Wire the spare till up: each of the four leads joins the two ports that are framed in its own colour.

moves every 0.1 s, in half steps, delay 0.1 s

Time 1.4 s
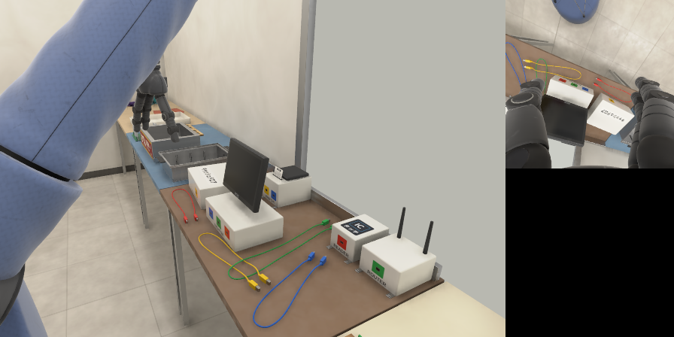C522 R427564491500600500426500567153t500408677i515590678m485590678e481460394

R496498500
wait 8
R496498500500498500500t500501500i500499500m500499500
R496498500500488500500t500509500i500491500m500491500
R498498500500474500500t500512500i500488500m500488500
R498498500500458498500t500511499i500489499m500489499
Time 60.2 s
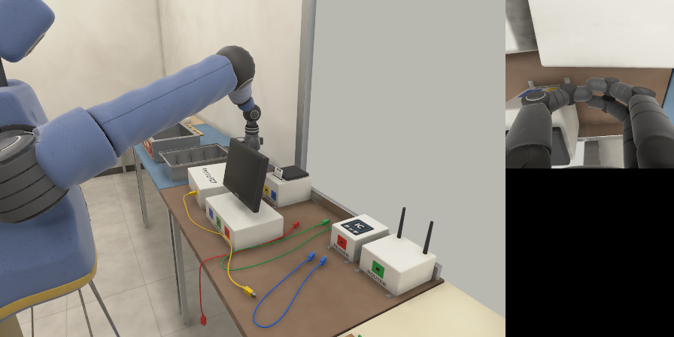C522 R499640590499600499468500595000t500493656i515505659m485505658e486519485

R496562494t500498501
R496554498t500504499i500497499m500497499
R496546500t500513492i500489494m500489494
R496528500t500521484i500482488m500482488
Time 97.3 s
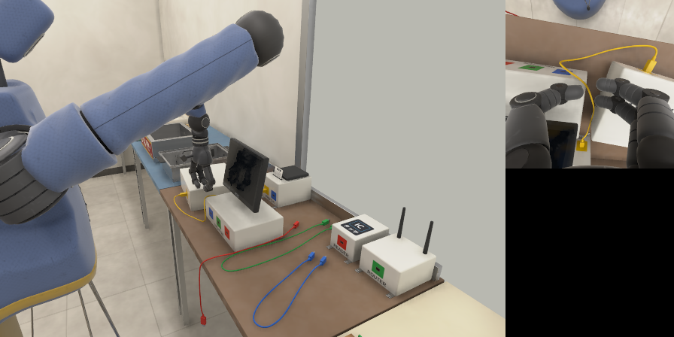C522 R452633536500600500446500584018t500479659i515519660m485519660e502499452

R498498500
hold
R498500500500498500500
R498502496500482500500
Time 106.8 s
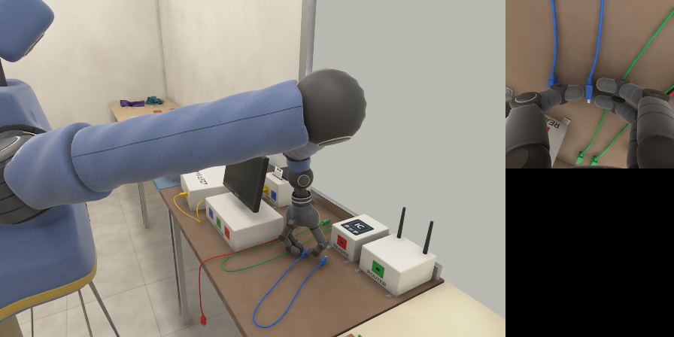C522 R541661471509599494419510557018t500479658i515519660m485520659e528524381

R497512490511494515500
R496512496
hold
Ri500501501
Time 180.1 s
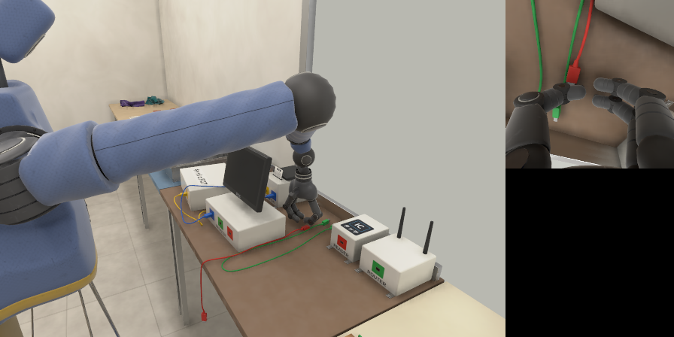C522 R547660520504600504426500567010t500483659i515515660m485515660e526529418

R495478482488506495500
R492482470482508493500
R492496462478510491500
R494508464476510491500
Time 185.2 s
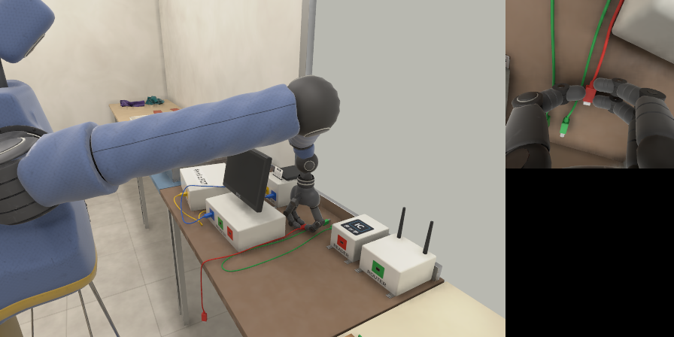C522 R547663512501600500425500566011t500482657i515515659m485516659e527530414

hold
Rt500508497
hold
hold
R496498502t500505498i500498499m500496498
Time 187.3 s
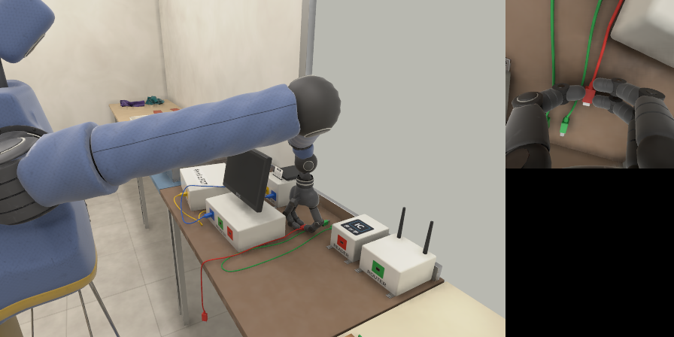C522 R546663511501600500425500566011t500482658i515514659m485515659e527530413

hold
R498478494i500494498m500492497e498488498
R503454486500502500500
R509430472500506500500t500509496
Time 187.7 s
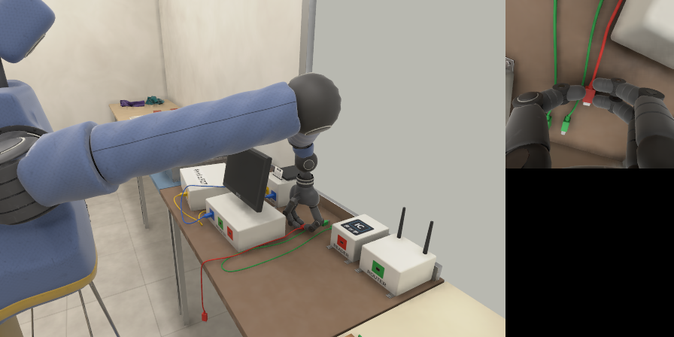C522 R546661510501600500425500566010t500482658i515513659m485515660e527529413

R516422459500510500500
R523416445500514500500e497460444
R527412435500516502500e493456438
R526408431500514500500
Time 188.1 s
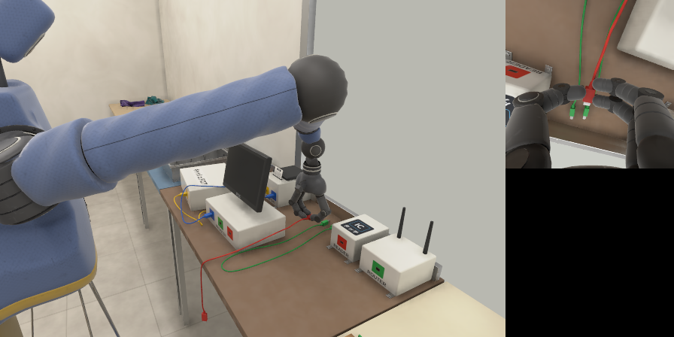C522 R550645500501600501430500572010t500482658i515513659m485516660e526520402

R520408425498514500500
R512406423498512498500
R504410422498510498500e482456427
R494412422498506498500
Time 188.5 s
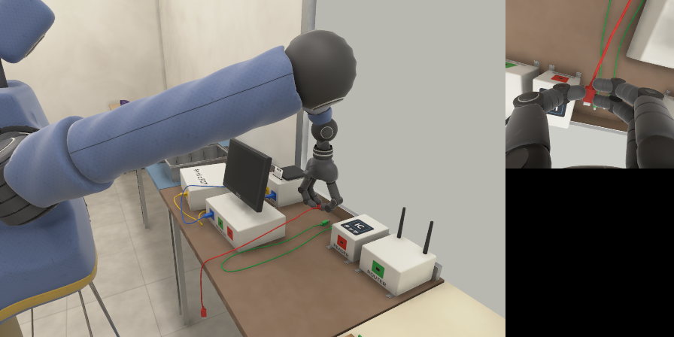C522 R554628486502600501437500577010t500482658i515513659m485516660e524510385

R486414421498504496500
R478418421496502496500
R474420423496500496500e472464426
R474420423496500496500e468464424
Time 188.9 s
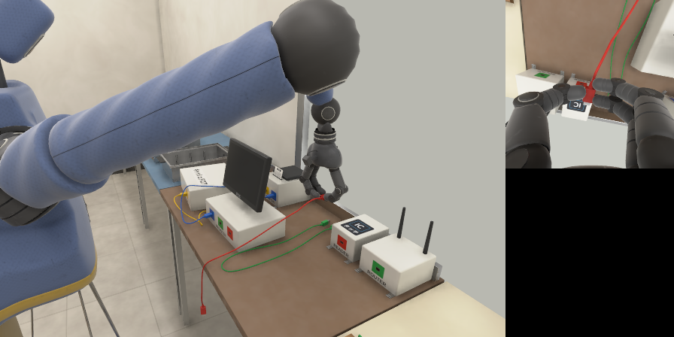C522 R552609467505600500439503580010t500482658i515513659m485516660e518502367

R474420421498500496500e466470422
R474420421498500494500
R476416423496500494500
R488412433496498492500e461472440
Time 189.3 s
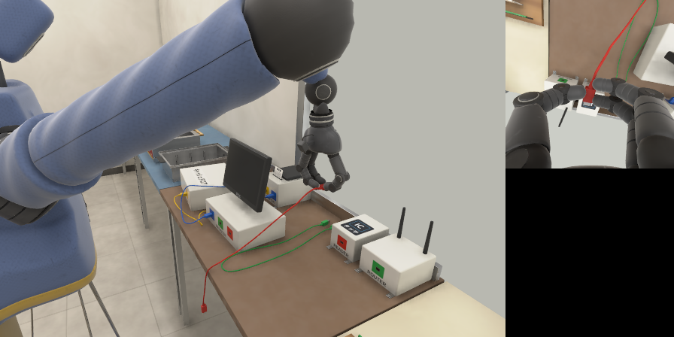C522 R547592450510599500440506580010t500482658i515513659m485516660e511495348

R499410446499498490500e455460450
R516408463501500486500e456454464
R529410480501498484500e459452480
R542418498501498482500e454436500
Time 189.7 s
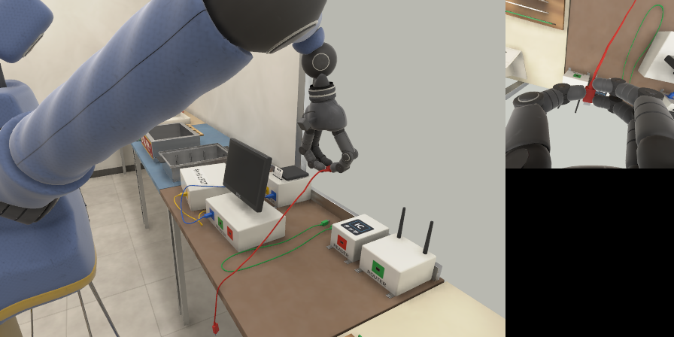C522 R549573440519598501440510579010t500482658i515513659m485516660e501487336

R550422509503498480500e447424511
R551424515503498480500e459442512
R551426515503498480500e478468507
R551430515505498480500e488484505
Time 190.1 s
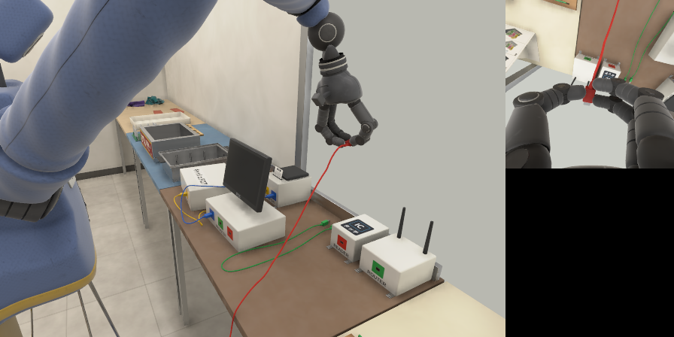C522 R560558441531595504440517578010t500482658i515513659m485516660e491473338

R553430517505496478500e492488504
R551430517505496478500e502502502
R549430517505496480500
R551432517505496480500
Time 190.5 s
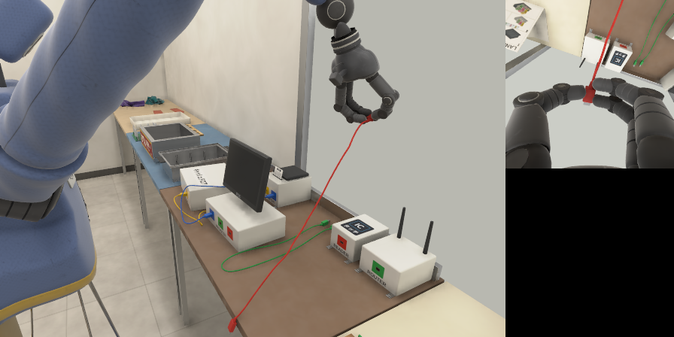C522 R572543444544590508441522578010t500482658i515513659m485516660e489469340

R553430517503496478500
R551428517503496478500
R549430519505494480500
R541440514505496484500e498496504
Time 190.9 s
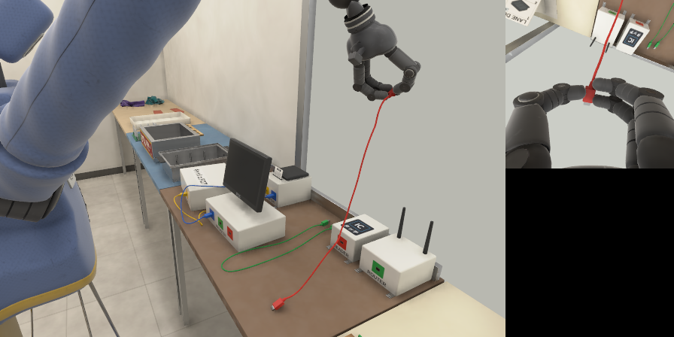C522 R583531447554583511442527577010t500482658i515513659m485516660e488468342

R532454510503496486500e498496504
R516472507
hold
hold
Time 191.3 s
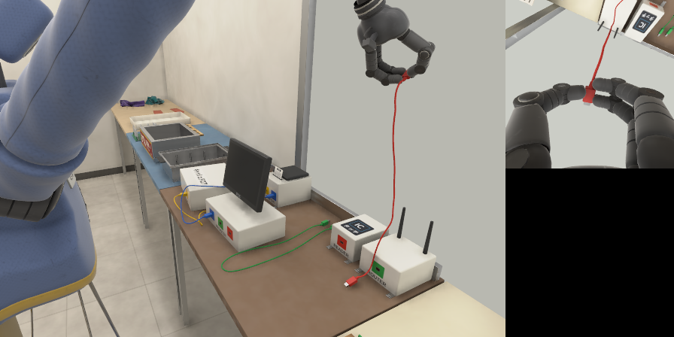C522 R591521450561578515442531575010t500482658i515513659m485516660e487466343

R494498502500500498500
hold
R496496502
hold
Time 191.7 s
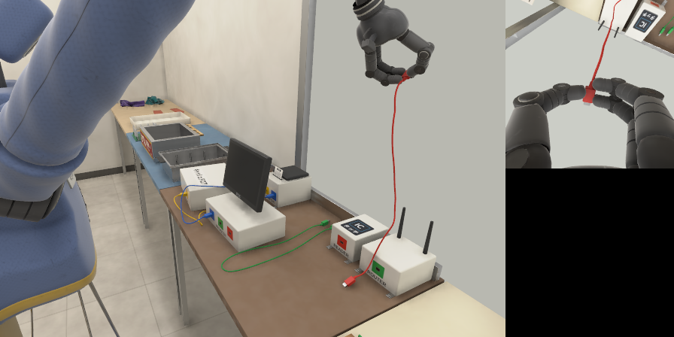C522 R591521450561578515442531575010t500482658i515513659m485516660e487466343

hold
hold
R496496500
hold
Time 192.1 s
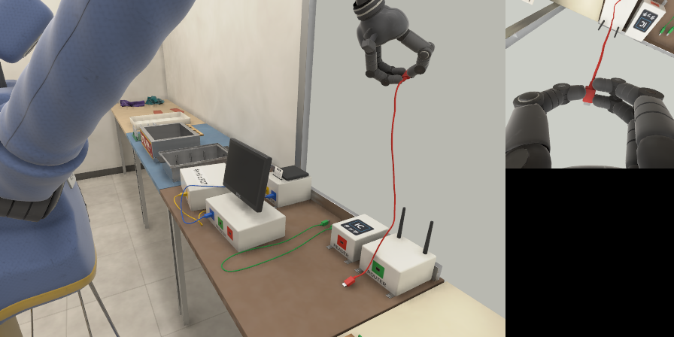C522 R591521450561578515442531575010t500482658i515513659m485516660e487466343

hold
hold
R474502509500502502500
R445510515500502506500
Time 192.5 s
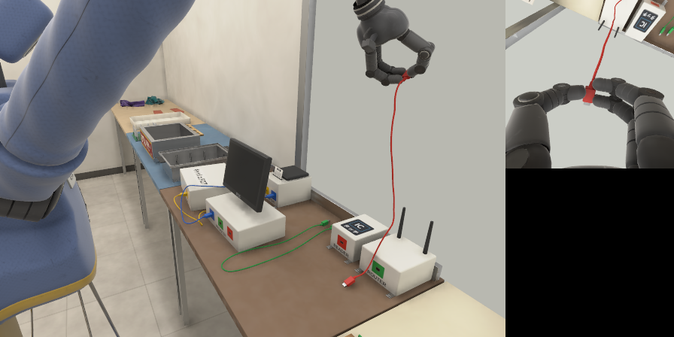C522 R591521450561578515442531576010t500482658i515513659m485516660e487466343

R415516524499502510500
R394522528499502512500e492490502
R382528532499502514500e490486505
R380528532499504516500e492488508
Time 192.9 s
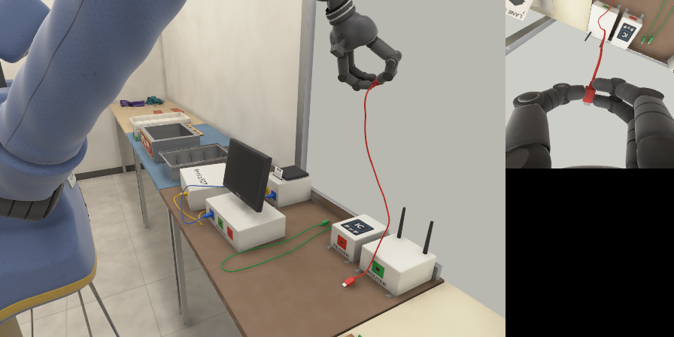C522 R573526455556582514442527577010t500482658i515513659m485516660e486464343

R378528534501504518500e493490512
R380528534499502518500e495490512
R380528532499502518500e497490514
R380528532499502518500e499492516
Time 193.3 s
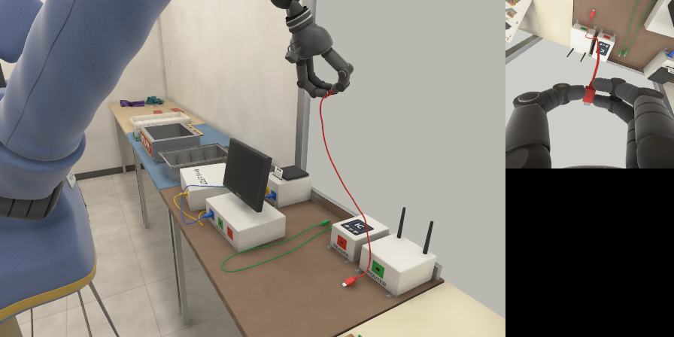C522 R547533461548587513441521578010t500482658i515513659m485516660e483461345

R378530532499502518500e499492518
R378530534499502518500e483478519
R378528534499500518500e471466520
R376526533499500518500e481474521
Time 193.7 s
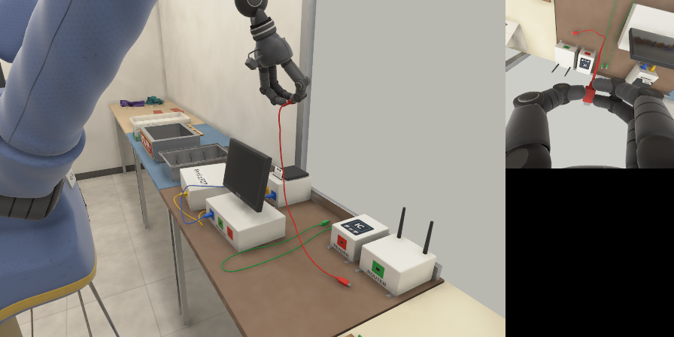C522 R526539467539591512441516579010t500483658i515513659m485516660e480457349

R376528533501500518500e497490522
R382530534501502518500e505498524
R386530532499500518500e507498526
R388528530499500518500e520508529
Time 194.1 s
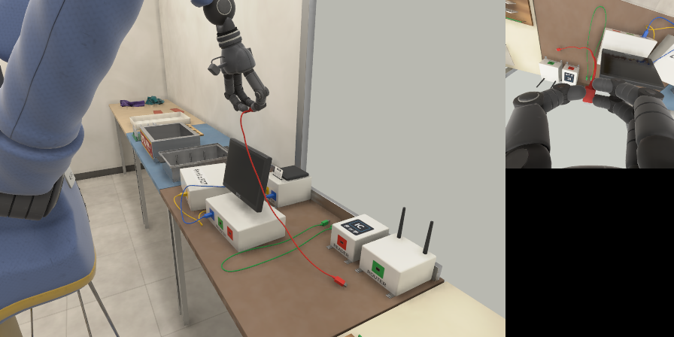C522 R497546474528595511440508580010t500483658i515513659m485516660e477452355

R390538528499500518500e534518530
R394554526499500518500e538522534
R413580517497500518500e542528536
R435602511497500516500e552538539
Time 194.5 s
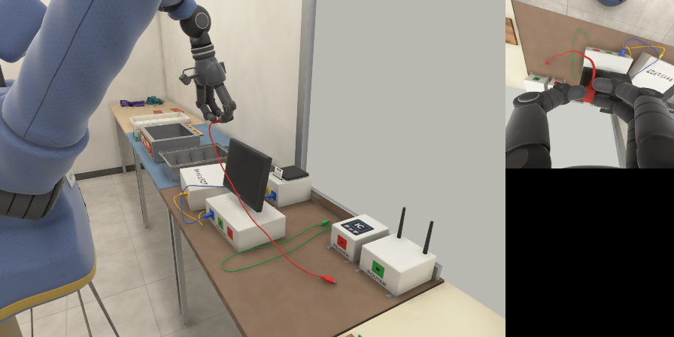C522 R478554479519598510440504580010t500483658i515513659m485516660e481453364

R464616500497500514500e562552535
R486624493495498512500e566558534
R499624490495498510500e564562533
R499624490496500508500e562564535
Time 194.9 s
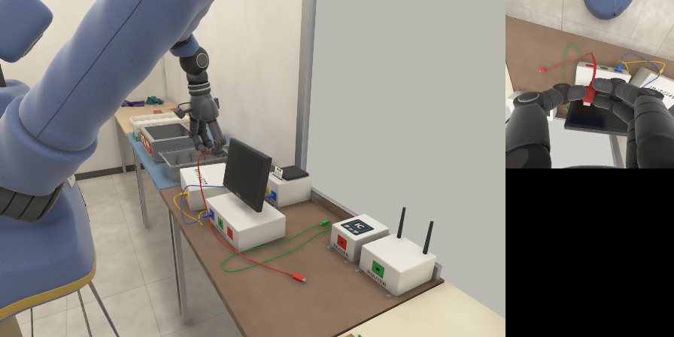C522 R469582479509599506439501579010t500483658i515513659m485516660e492461373

R499622488496500506500e560568537
R499622488496500506500e560572537
R499622490496500506500e560576539
R498624492498500506500e556580541
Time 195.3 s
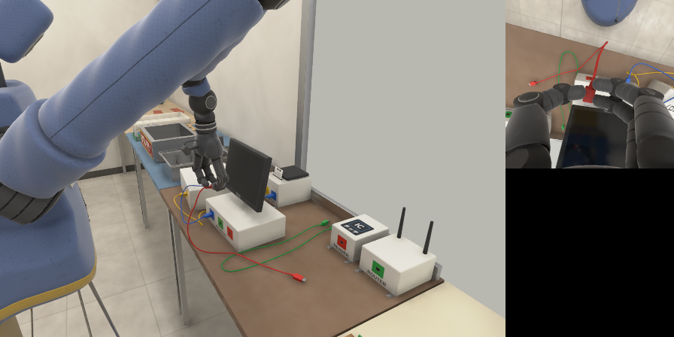C522 R470605477505600503439501579010t500483658i515513659m485516660e504474383

R498622500498498504500e554582547
R496622506500496502500e549586553
R493618518502494500500e543586560
R493612528504492498500e539586560
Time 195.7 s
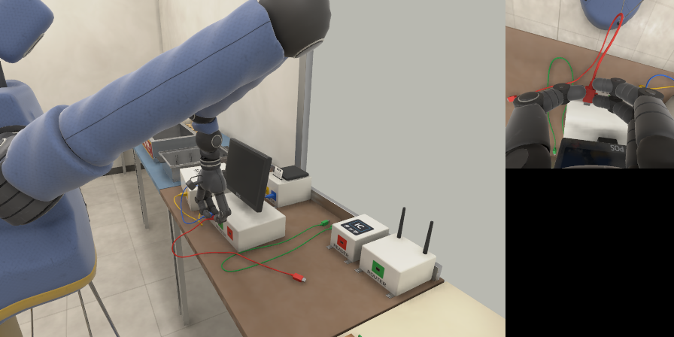C522 R469635477501600501438500578010t500483658i515513659m485516660e515491395

R499592528504494498500e532574546
R507566520504496498500e521556525
R507532512
hold
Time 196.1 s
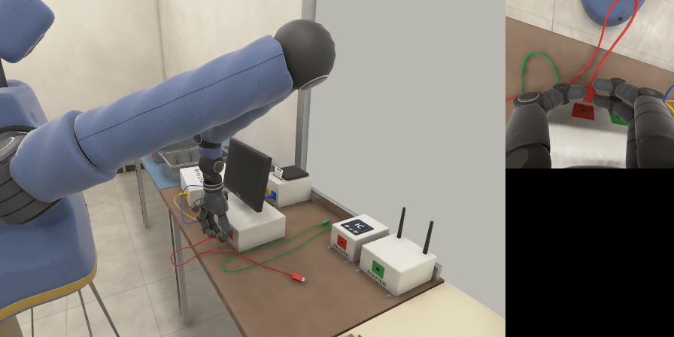C522 R470654482501600503435498576010t500483658i515513659m485516660e521506406

hold
hold
hold
hold
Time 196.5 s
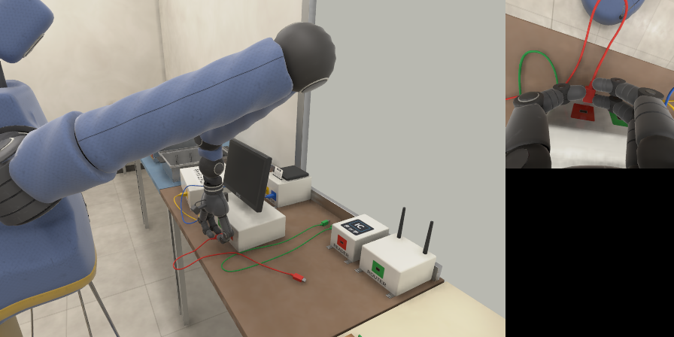C522 R470654482502600504435498576010t500483658i515513659m485516660e521507407

hold
hold
R502496502500502500500
R508494504500506500500
R512494507
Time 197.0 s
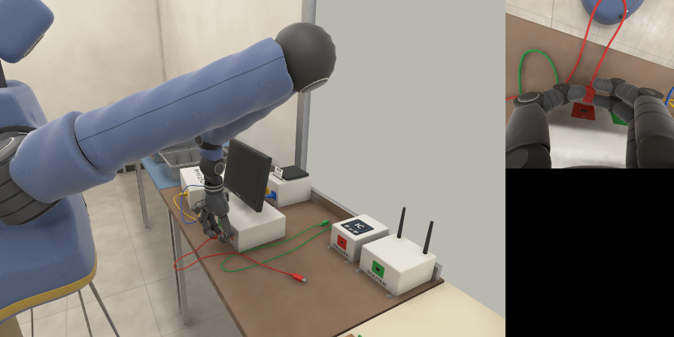C522 R471654482501600504436498576010t500483658i515513659m485516660e521507406

R510496507
R506498506
R504498506
R504498504
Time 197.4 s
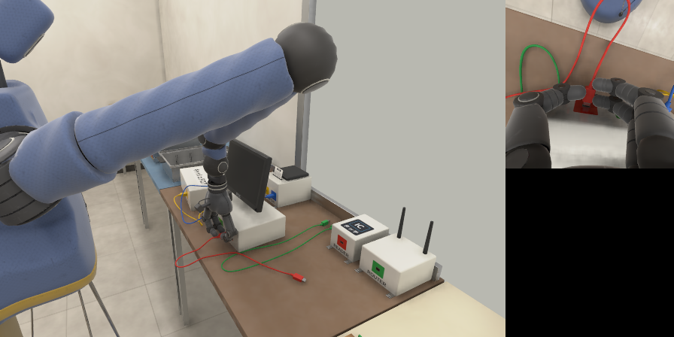C522 R473653484501600504437498577010t500483658i515513659m485516660e521507405

R504498504
R504498504
R504498504t500508496i500495498m500492497
hold
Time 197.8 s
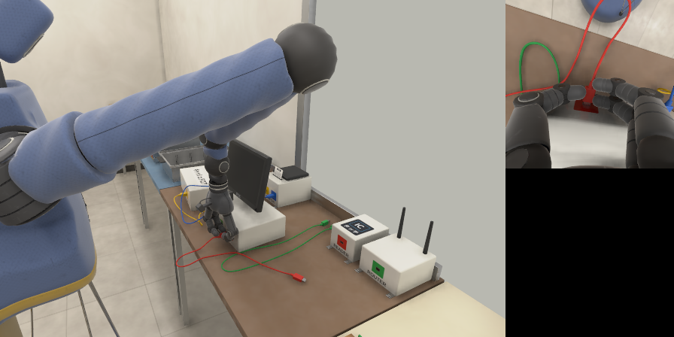C522 R474653484501600504437498577010t500483658i515513659m485516660e522507405

R502498504
Rt500507496
hold
Rm500493497
Rt500507497i500496498
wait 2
Rt500512493i500491496m500488495
R502498504t500521487i500484491m500481490
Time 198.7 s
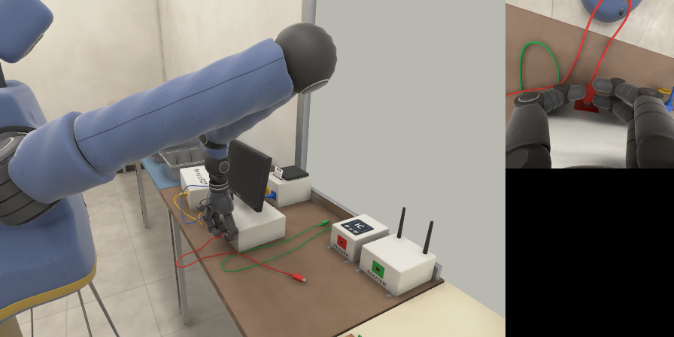C522 R474653484501600504437498577010t500483659i515513660m485516661e522507405

Rt500526482i500480488m500477486
Rt500526481i500480487
R504498506t500526481i500479487m500476486
hold
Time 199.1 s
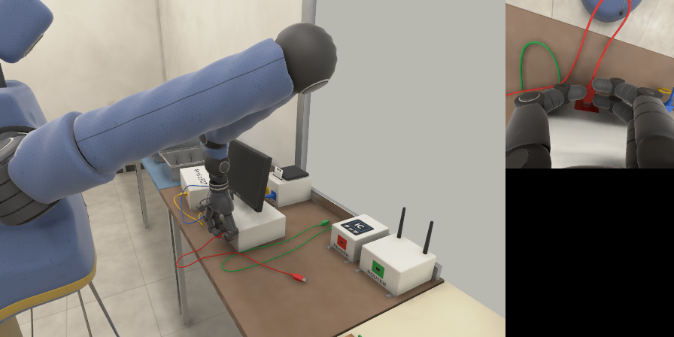C522 R474653484502600504437498577009t500483659i515513660m485516661e522507405

R506496508
R507498510
R509498513
R511496513
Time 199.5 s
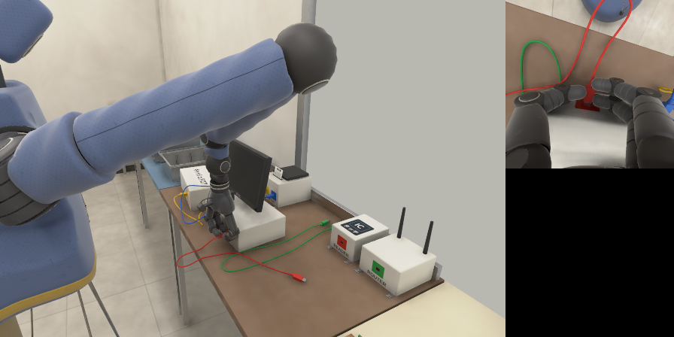C522 R475653484501600504437498577008t500483659i515512660m485516661e522508405

R511496515
R513498515
R509498513
R507498510
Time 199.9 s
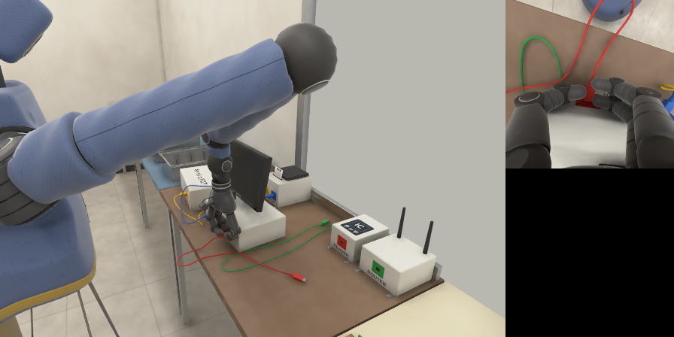C522 R476653485501600504437498578008t500483659i515512660m485515661e522508405

hold
hold
hold
hold
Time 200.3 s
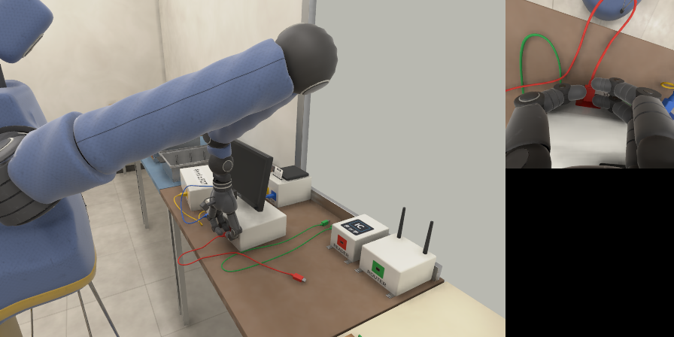C522 R477653485502600504437498578008t500483659i515512660m485515661e522508405

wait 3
R496500502
hold
hold
R494500500
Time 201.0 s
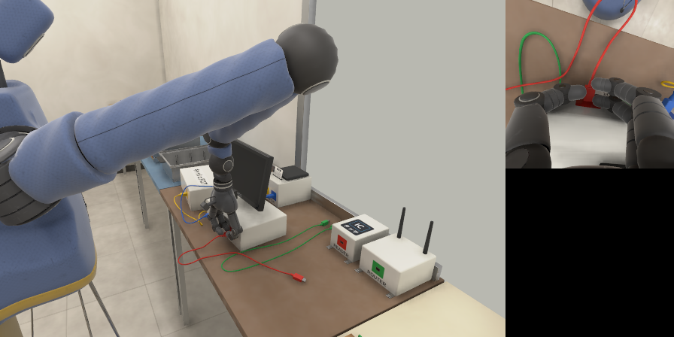C522 R477653486502600504437498578008t500483659i515512660m485515661e522508405

hold
hold
hold
hold
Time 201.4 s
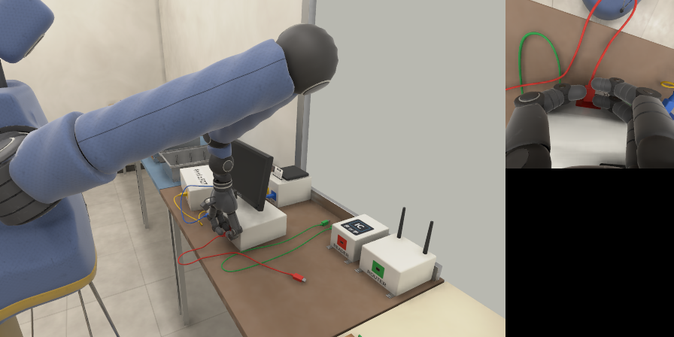C522 R477653486502600504437498577008t500483659i515512660m485516661e522508405

hold
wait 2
Rt500524483i500482488m500477487
Rt500513491i500493494m500488493
Rt500499498i500505498m500501498
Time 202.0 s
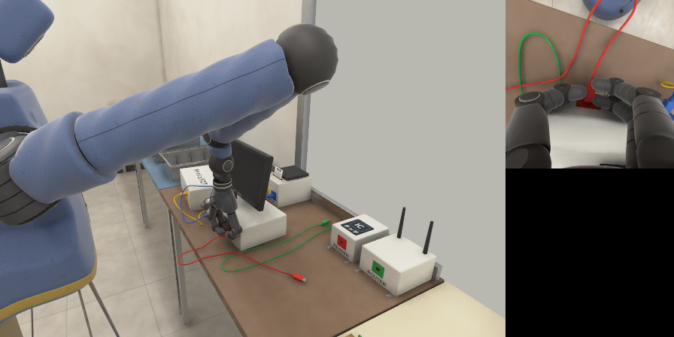C522 R477653486502600504437498577008t500483659i515512660m485516661e522508405

Rt500494500i500510500m500506499
Rt500493500i500510500m500506499
Rt500494501i500507501m500505500
Rt500498500i500502500m500502500
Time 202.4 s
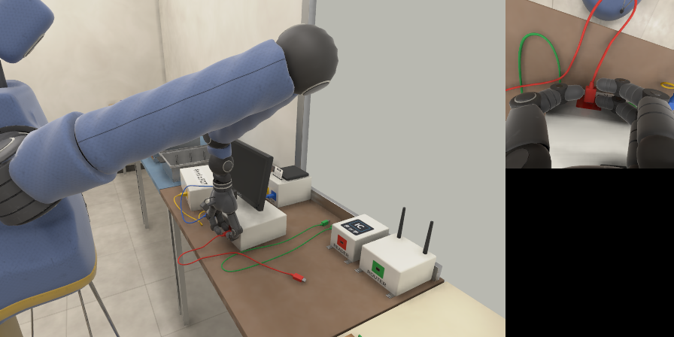C522 R477653486502600504437498577021t500478659i515521660m485521660e522508405

hold
Rm500499500
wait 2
R496502502498502500500
R494504500498504502500
R494502500
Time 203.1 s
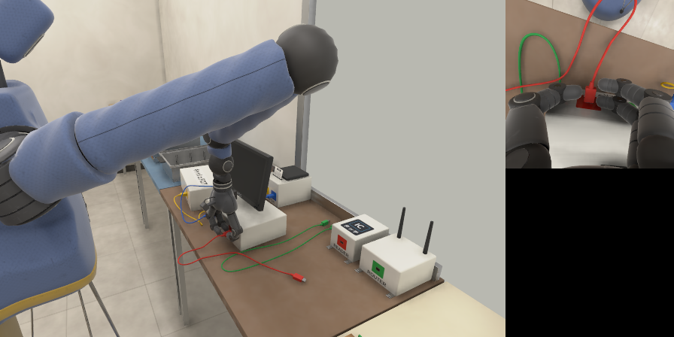C522 R477654486501600503437498578023t500477659i515522660m485522660e522508405

hold
hold
Rt500505500i500495500m500495500
hold
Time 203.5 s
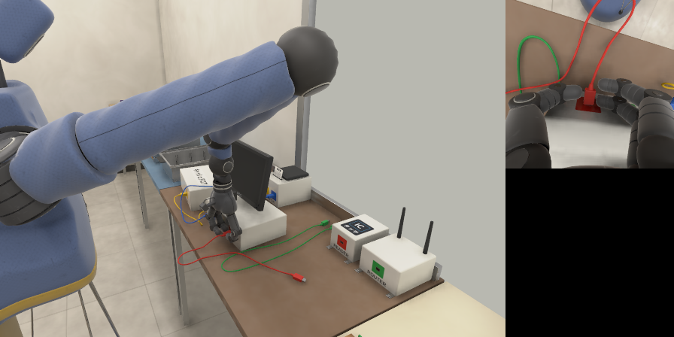C522 R476654486501600503438498579023t500477659i515522660m485521660e522509405

Ri500495500m500495500
Rt500503500i500495500m500501500
Rt500498500i500495500m500501500
Ri500495500
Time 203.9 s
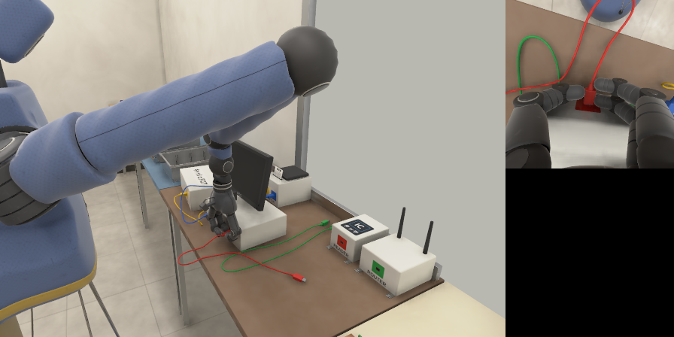C522 R476654486501600503438498578013t500481659i515515660m485519660e522509405

Ri500495500
Ri500495500
Ri500498500
Rt500511495i500493495m500492496
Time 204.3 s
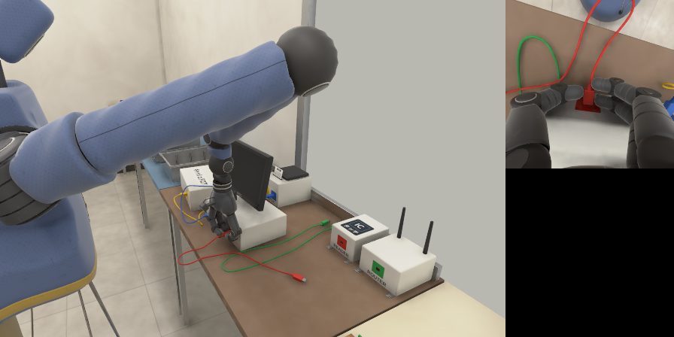C522 R476654486501600503438498579014t500479659i515511661m485519660e522509405

Rt500519490i500487492m500486493
Rt500516492i500488493m500488495
Rt500517491i500486492m500487494
Rt500518489i500484491m500485493
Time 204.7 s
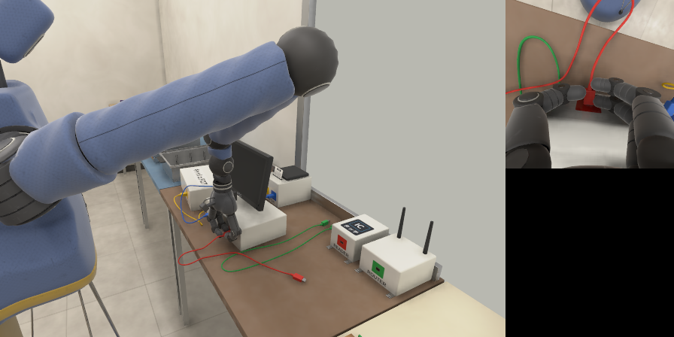C522 R476654485501600503438498579009t500483658i515511660m485517659e522509405

Rt500519489
Rt500519488i500483490m500484492
Rt500522486i500481489m500482491
R498498502t500525482i500478486m500479488
R502496504e498496502
R506496508
R509496511
R513496513
